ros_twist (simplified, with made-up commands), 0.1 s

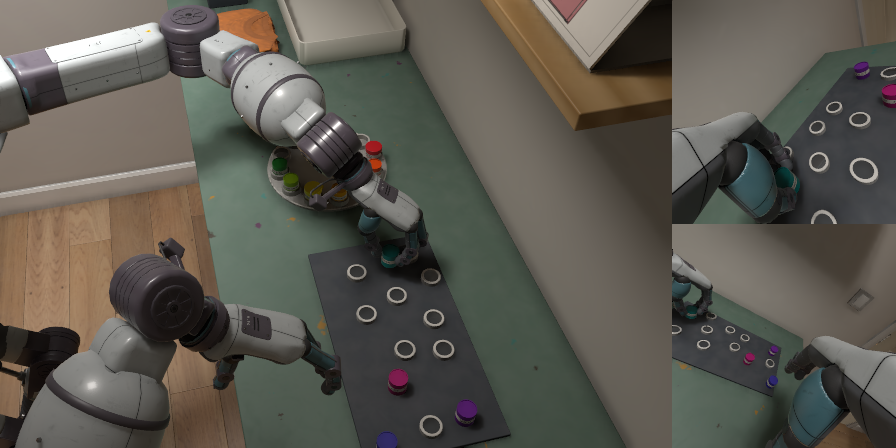R 681 -306 226, 0 0 -100, 100 0 0, 119, tips 21 -14 152, 30 130 154, 6 130 155. L 883 34 70, 0 0 -100, -97 26 0, 22, tips 22 -37 152, 33 -80 154, 8 -80 154. Base. Camera 732 -805 1088, 4 67 -74, 100 -6 0

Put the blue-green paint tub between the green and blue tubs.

right_twist: {linear: {x: 0.000, y: 0.000, z: 0.000}, angular: {x: 0.00, y: 0.00, z: 0.00}}
right_gripper: {position: 0.119}
right_thumb: {thumb_x: 0.000, thumb_y: 0.000, thumb_z: 0.000}
right_index: {index_x: 0.000, index_y: 0.000, index_z: 0.000}
right_middle: {middle_x: 0.000, middle_y: 0.000, middle_z: 0.000}
left_twist: {linear: {x: -0.105, y: 0.174, z: 0.060}, angular: {x: 0.01, y: -0.01, z: 0.08}}
left_gripper: {position: 0.008}
left_thumb: {thumb_x: 0.000, thumb_y: 0.000, thumb_z: 0.000}
left_index: {index_x: 0.000, index_y: 0.000, index_z: 0.000}
left_middle: {middle_x: 0.000, middle_y: 0.000, middle_z: 0.000}
cmd_vel: {linear: {x: 0.000, y: 0.000}, angular: {z: 0.00}}
